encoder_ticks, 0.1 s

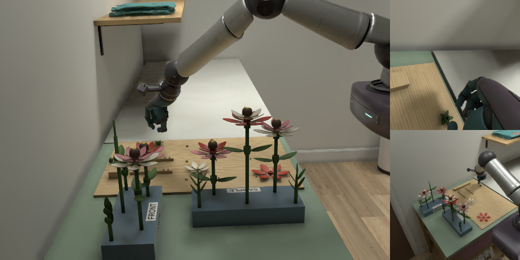R joints 4 69 -27 64 -1 22 48, 699 -262 59, 0 1 -100, 58 -81 -1, 14, tips 17 27 107, 17 67 108, 6 43 74, -10 40 66, -21 39 60. Torso joints 712. Base. Camera 572 1075 532, 0 -94 -33, -100 1 -4
2090,2829,1741,2780,2033,2301,2590,14,17,27,107,17,67,108,6,43,74,-10,40,66,-21,39,60,712,0,0,2048

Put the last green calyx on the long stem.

2095,2861,1726,2759,2039,2297,2613,14,17,26,107,17,67,108,6,43,75,-10,40,66,-21,39,60,712,0,0,2048
